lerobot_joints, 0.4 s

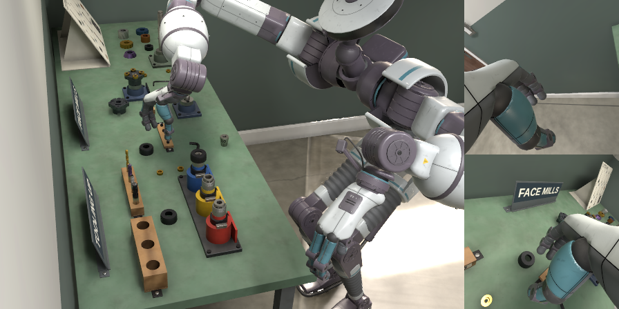R joints 156 41 -118 116 -94 105 -36, 683 -234 927, -1 0 -100, 21 -98 0, 61, tips 22 17 153, 34 98 155, 9 99 154. L joints 142 86 -84 114 73 -83 44, 661 531 1035, 0 1 -100, -95 -31 0, 62, tips 21 -17 154, 34 -99 155, 9 -99 155. Torso joints 277. Camera 1293 1104 1851, -45 -69 -57, -85 53 4
{"right_j1.pos": 156.4, "right_j2.pos": 41.3, "right_j3.pos": -118.5, "right_j4.pos": 115.7, "right_j5.pos": -93.6, "right_j6.pos": 104.7, "right_j7.pos": -36.0, "right_grip.pos": 51, "right_thumb_x.pos": 21.8, "right_thumb_y.pos": 17.4, "right_thumb_z.pos": 153.5, "right_index_x.pos": 33.8, "right_index_y.pos": 98.5, "right_index_z.pos": 154.5, "right_middle_x.pos": 8.5, "right_middle_y.pos": 98.5, "right_middle_z.pos": 154.2, "left_j1.pos": 141.9, "left_j2.pos": 86.0, "left_j3.pos": -84.0, "left_j4.pos": 113.5, "left_j5.pos": 73.4, "left_j6.pos": -83.1, "left_j7.pos": 44.0, "left_grip.pos": 52, "left_thumb_x.pos": 21.0, "left_thumb_y.pos": -16.6, "left_thumb_z.pos": 153.6, "left_index_x.pos": 33.6, "left_index_y.pos": -98.8, "left_index_z.pos": 155.0, "left_middle_x.pos": 8.7, "left_middle_y.pos": -98.8, "left_middle_z.pos": 154.8, "t1.pos": 277.2}

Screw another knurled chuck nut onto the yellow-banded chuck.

{"right_j1.pos": 150.2, "right_j2.pos": 53.8, "right_j3.pos": -116.4, "right_j4.pos": 121.7, "right_j5.pos": -116.0, "right_j6.pos": 91.9, "right_j7.pos": -65.4, "right_grip.pos": 51, "right_thumb_x.pos": 21.7, "right_thumb_y.pos": 17.1, "right_thumb_z.pos": 153.5, "right_index_x.pos": 33.8, "right_index_y.pos": 98.6, "right_index_z.pos": 154.5, "right_middle_x.pos": 8.5, "right_middle_y.pos": 98.5, "right_middle_z.pos": 154.2, "left_j1.pos": 141.7, "left_j2.pos": 86.1, "left_j3.pos": -84.2, "left_j4.pos": 113.5, "left_j5.pos": 73.3, "left_j6.pos": -82.8, "left_j7.pos": 43.9, "left_grip.pos": 52, "left_thumb_x.pos": 21.2, "left_thumb_y.pos": -15.7, "left_thumb_z.pos": 153.8, "left_index_x.pos": 33.6, "left_index_y.pos": -99.0, "left_index_z.pos": 155.0, "left_middle_x.pos": 8.7, "left_middle_y.pos": -98.8, "left_middle_z.pos": 154.8, "t1.pos": 278.4}
